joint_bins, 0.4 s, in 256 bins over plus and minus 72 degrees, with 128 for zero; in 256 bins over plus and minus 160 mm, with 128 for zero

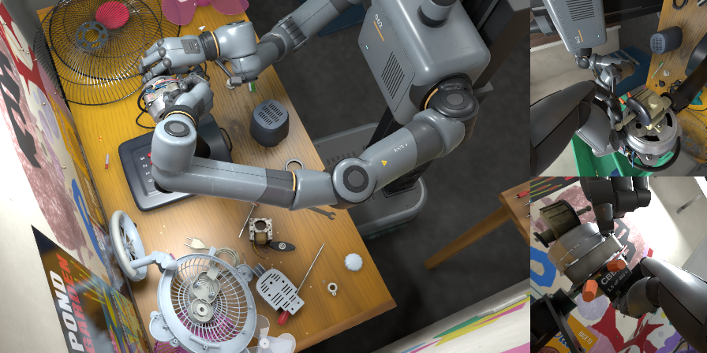R joints 33 12 -23 110 -26 -55 30, 678 -88 394, 84 -8 -54, 54 18 82, 0, tips 15 43 123, 24 48 124, 6 48 121, -14 43 56. L joints 87 39 -57 44 -37 97 18, 625 -4 440, 29 -85 -45, 95 22 20, 0, tips 18 -36 107, 25 -54 109, 6 -44 75, -13 -40 67. Torso joints 592. Base. Camera 676 587 1384, -16 -35 -93, -94 33 4

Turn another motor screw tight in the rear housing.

128 128 128 128 128 128 128 0 128 128 128 128 128 128 128 128 128 128 128 128 128 128 128 128 127 129 126 0 130 116 121 127 138 120 128 128 126 128 128 126 128 128 128 128
